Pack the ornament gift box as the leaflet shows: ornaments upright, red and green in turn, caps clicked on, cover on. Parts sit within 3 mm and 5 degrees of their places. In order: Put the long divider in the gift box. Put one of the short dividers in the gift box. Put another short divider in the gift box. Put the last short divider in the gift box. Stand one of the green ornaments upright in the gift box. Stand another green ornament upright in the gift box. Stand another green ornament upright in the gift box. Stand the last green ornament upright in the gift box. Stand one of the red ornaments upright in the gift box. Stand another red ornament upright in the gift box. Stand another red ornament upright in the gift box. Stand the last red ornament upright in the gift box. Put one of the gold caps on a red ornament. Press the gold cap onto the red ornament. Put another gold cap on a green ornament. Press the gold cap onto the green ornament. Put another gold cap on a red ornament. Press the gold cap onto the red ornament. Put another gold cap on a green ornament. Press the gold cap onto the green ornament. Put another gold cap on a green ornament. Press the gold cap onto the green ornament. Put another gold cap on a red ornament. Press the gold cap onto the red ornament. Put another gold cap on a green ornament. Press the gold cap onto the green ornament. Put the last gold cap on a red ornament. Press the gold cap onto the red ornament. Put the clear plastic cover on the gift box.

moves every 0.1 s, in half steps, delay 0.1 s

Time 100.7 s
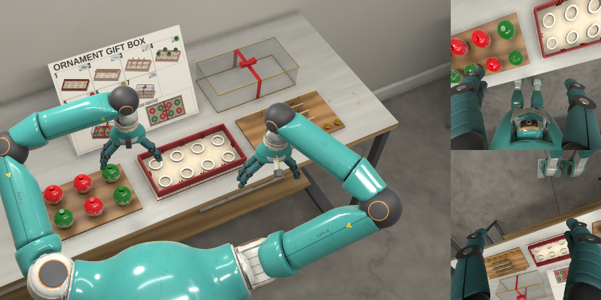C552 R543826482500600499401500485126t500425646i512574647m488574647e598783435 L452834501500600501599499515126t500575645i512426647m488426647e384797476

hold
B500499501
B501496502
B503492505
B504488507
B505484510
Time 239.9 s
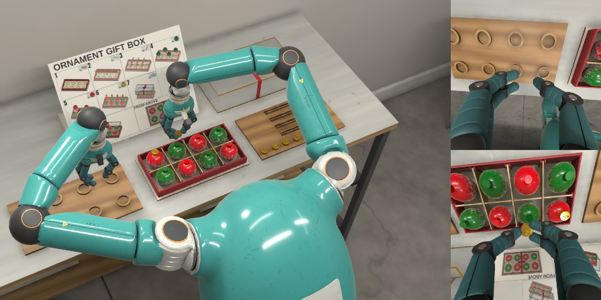C552 R480859545499600499411499454011t500485645i512514646m488512646e555795556 L428854500496600500588504547023t500521645i512481646m488481647e405805431

hold
hold
hold
R506514494
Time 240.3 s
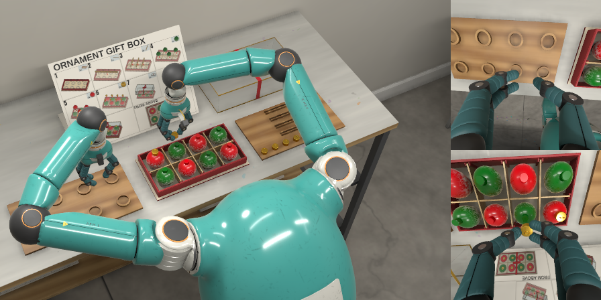C552 R479859545499600499412499453011t500485645i512514646m488512646e554795556 L428854500496600500588504547023t500521645i512481646m488481647e405805431

R509526487
R507526490
R504520497
R500516500
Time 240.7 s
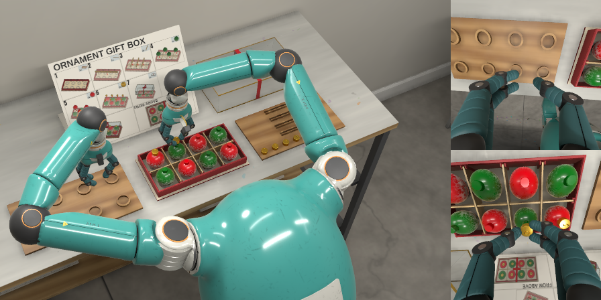C552 R481864543499600499412499453011t500485645i512514646m488512646e554797557 L428854500496600500588504547023t500521645i512481646m488481647e405805431

R500514500
R500512500
R500510500
R500506500
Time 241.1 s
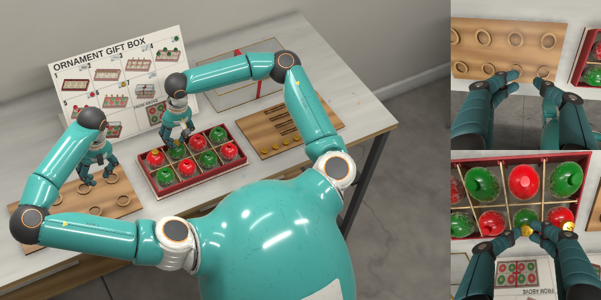C552 R481867543499600499412499453011t500485645i512514646m488512646e554799558 L428854500496600500588504547023t500521645i512481646m488481647e405805431

hold
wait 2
R500502500t500508497i500492497m500494498
Rt500506498i500494498m500495499
Rt500502499i500498499m500498499
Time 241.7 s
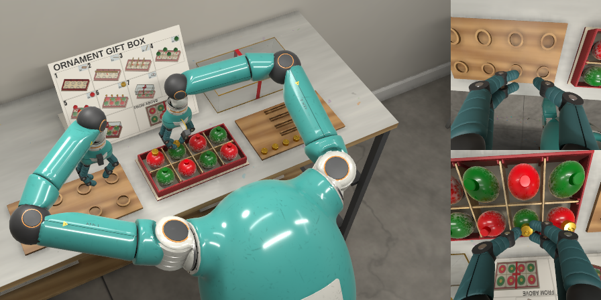C552 R481867543499600499412499453011t500484645i512514646m488512646e554799558 L428854500496600500588504547023t500521645i512481646m488481647e405805431

Rt500499500i500501500m500501500
Rt500498500i500502500m500502500
Rt500497500i500504500m500504500
Rt500496500i500504500m500504500
Rm500504500
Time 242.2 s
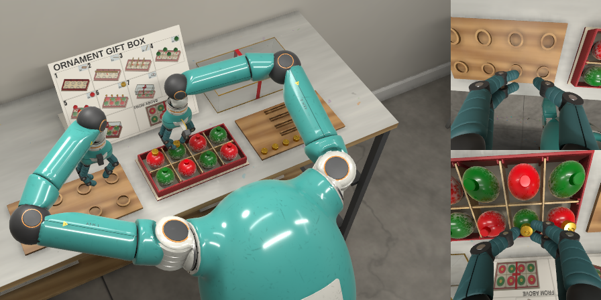C552 R481867543499600499412499453018t500481646i512517646m488516646e554799558 L428854500496600500588504547023t500521645i512481646m488481647e405805431

Rt500499500i500503500m500504500
hold
R506492501i500501500
R510484503501500503500
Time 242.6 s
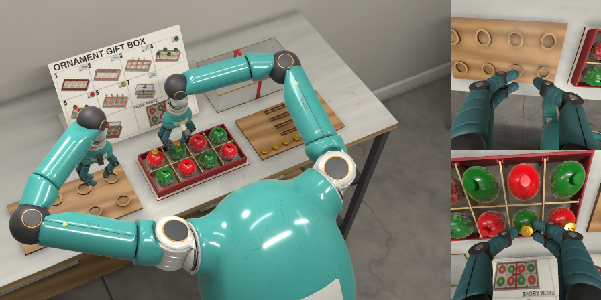C552 R481867543499600499412499453023t500480646i512520647m488519646e555799558 L428854500496600500588504547023t500521645i512481646m488481647e405805431

R513482505t500499500
R515484506
R514492508
R511504506
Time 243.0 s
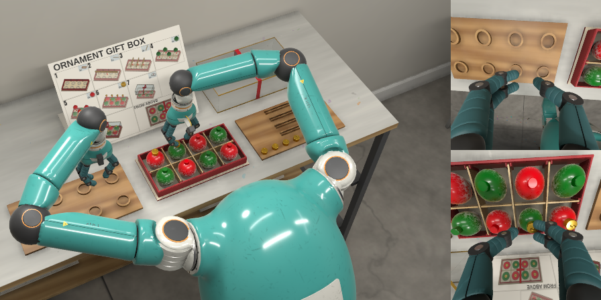C552 R484864544498600499412498453024t500479646i512520647m488520646e559797559 L428854500496600500588504547023t500521645i512481646m488481647e405805431

R507514504e505502503
R504518502e504502502
R501518503e497504501
R501514503
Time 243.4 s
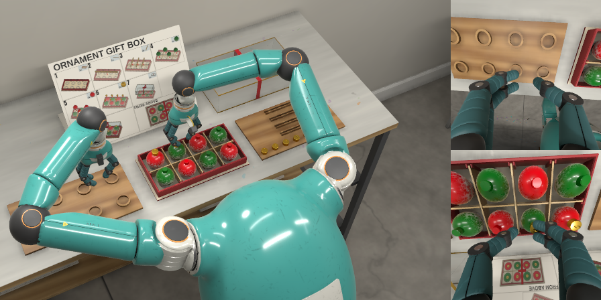C552 R485865544497600499412497453023t500479646i512519646m488519646e559797559 L428853500496600500588504547023t500521645i512481646m488481647e405805431

R501504503i500501501
R500494500m500502501
R489494494i500501501
R479500489m500501501
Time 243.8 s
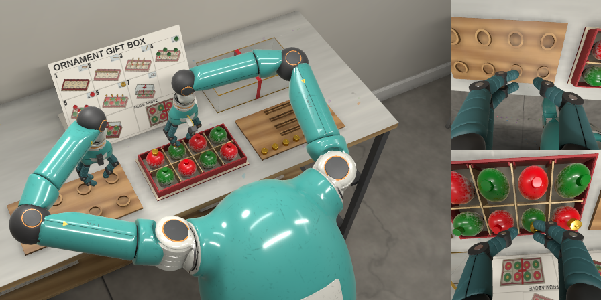C552 R484864544498600499412498453024t500479646i512520647m488520647e558797559 L428854500496600500588504547023t500521645i512481646m488481647e405805431

R482514491
R491524495t500504500i500496500m500496500
R496520500t500505500i500495500m500494500
R498510499t500505500i500495500m500494500
